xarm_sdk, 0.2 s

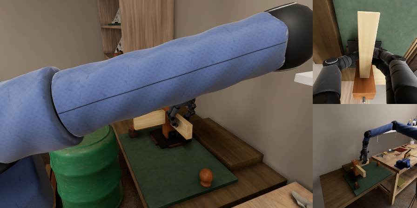R 778 -77 153, 7 24 -97, -93 37 3, 24, tips 0 -23 176, 15 23 178, -15 24 178. Base. Camera 104 -658 606, 62 69 -38, 74 -68 -2
arm.set_servo_cartesian([778.4, -77.1, 153.1, 178.4, 14.5, -111.8])
arm.set_gripper_position(134)
arm.move_thumb(0.0, -23.0, 175.7)
arm.move_index(15.2, 23.1, 177.8)
arm.move_middle(-15.2, 23.9, 177.9)
base.move(0.0, 0.0, 0.0)

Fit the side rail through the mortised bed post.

arm.set_servo_cartesian([780.7, -72.4, 153.7, 178.4, 14.4, -112.1])
arm.set_gripper_position(50)
arm.move_thumb(0.0, -1.6, 166.9)
arm.move_index(15.2, 4.1, 170.7)
arm.move_middle(-15.2, 6.6, 172.4)
